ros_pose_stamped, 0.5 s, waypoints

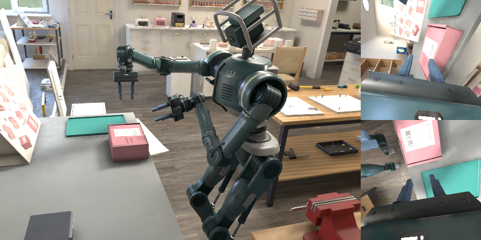R 519 -211 194, 1 21 -98, 100 0 1, 44. L 402 -81 149, 96 1 -28, -28 0 -96, 40. Base. Camera 677 1204 688, -27 -88 -39, -96 27 5
right_pose: {position: {x: 0.5186, y: -0.2110, z: 0.1945}, orientation: {x: -0.702, y: -0.704, z: -0.080, w: 0.073}}
right_gripper: {position: 0.0443}
left_pose: {position: {x: 0.4018, y: -0.0812, z: 0.1486}, orientation: {x: -0.568, y: 0.563, z: -0.423, w: 0.426}}
left_gripper: {position: 0.0402}
base: {forward: 0.0000, left: 0.0000, turn_left: 0.000}

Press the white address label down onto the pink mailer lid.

finished: true
